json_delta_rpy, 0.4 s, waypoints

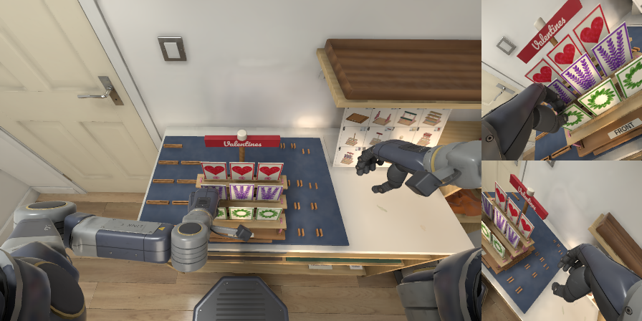R 340 -292 364, -1 0 -100, 96 29 -1, 32, tips 15 23 124, 21 70 126, 4 70 125, -12 71 122, -27 73 109. L 343 81 182, 17 3 -99, -99 2 -17, 0, tips 14 -40 124, 23 -53 125, 7 -53 125, -10 -43 56, -22 -42 51. Base. Head 0 54. Camera 105 -1 766, 58 0 -81, 0 -100 0

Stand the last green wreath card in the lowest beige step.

{"right": {"position": {"x": 0.3, "y": -0.2, "z": -0.2}, "grip": 0.34, "thumb": {"thumb_x": 0.1, "thumb_y": 0.5, "thumb_z": 0.0}, "middle": {"middle_x": 0.0, "middle_y": 0.3, "middle_z": 0.0}, "little": {"little_x": -0.1, "little_y": 0.1, "little_z": 0.0}}, "left": {"position": {"x": 0.1, "y": 0.0, "z": -1.0}, "rotation": {"roll": 0.0, "pitch": 0.1, "yaw": 0.0}, "grip": 0.03, "thumb": {"thumb_x": -0.1, "thumb_y": 3.0, "thumb_z": 0.3}, "index": {"index_x": 0.2, "index_y": -3.5, "index_z": 0.2}, "middle": {"middle_x": -0.1, "middle_y": -3.4, "middle_z": 0.4}, "ring": {"ring_x": -0.3, "ring_y": 0.5, "ring_z": -0.6}, "little": {"little_x": 0.4, "little_y": 0.0, "little_z": 0.1}}}
